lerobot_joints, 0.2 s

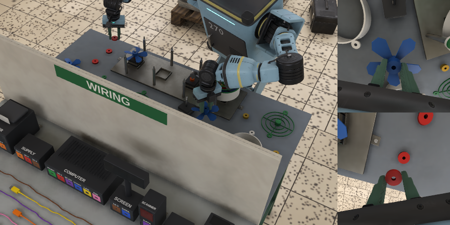R joints 91 86 -78 109 -96 83 -26, 396 -492 86, 2 -2 -100, 76 -65 3, 33. L joints 132 45 -118 114 -81 73 -43, 444 218 129, -1 1 -100, -96 28 1, 28. Torso joints 457. Base. Camera 1425 1036 1445, -47 -50 -73, -74 67 1
{"right_j1.pos": 91.2, "right_j2.pos": 85.6, "right_j3.pos": -78.5, "right_j4.pos": 109.1, "right_j5.pos": -95.6, "right_j6.pos": 82.6, "right_j7.pos": -26.0, "right_grip.pos": 30, "left_j1.pos": 131.8, "left_j2.pos": 44.8, "left_j3.pos": -118.1, "left_j4.pos": 113.7, "left_j5.pos": -80.6, "left_j6.pos": 73.2, "left_j7.pos": -42.6, "left_grip.pos": 26, "t1.pos": 456.8, "forward.pos": 0.0, "left.pos": 0.0, "turn_left.pos": 0.0}

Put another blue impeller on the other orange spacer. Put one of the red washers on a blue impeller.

{"right_j1.pos": 92.6, "right_j2.pos": 82.9, "right_j3.pos": -75.8, "right_j4.pos": 116.6, "right_j5.pos": -96.2, "right_j6.pos": 86.9, "right_j7.pos": -16.1, "right_grip.pos": 25, "left_j1.pos": 134.7, "left_j2.pos": 41.5, "left_j3.pos": -114.1, "left_j4.pos": 117.0, "left_j5.pos": -76.2, "left_j6.pos": 76.2, "left_j7.pos": -38.5, "left_grip.pos": 22, "t1.pos": 456.7, "forward.pos": -0.1, "left.pos": 0.2, "turn_left.pos": 0.0}
